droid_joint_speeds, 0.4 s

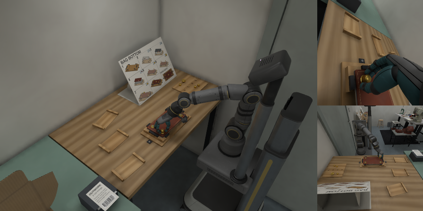R joints -6 -10 30 117 16 37 -18, 356 272 55, -1 -1 -100, 70 71 -1, 21, tips 13 22 105, 20 56 105, 5 56 105. Torso joints 342. Base. Camera -179 1008 1006, 46 -60 -65, -79 -62 1

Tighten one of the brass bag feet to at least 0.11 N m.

[-0.07, 0.65, -0.28, -0.67, 0.46, 1.12, -2.05, 0.74, 0.000, 0.000, 0.000, 0.000, 0.000, 0.000, 0.000, 0.000, 0.000, 0.000, 0.000, 0.000, 0.000]
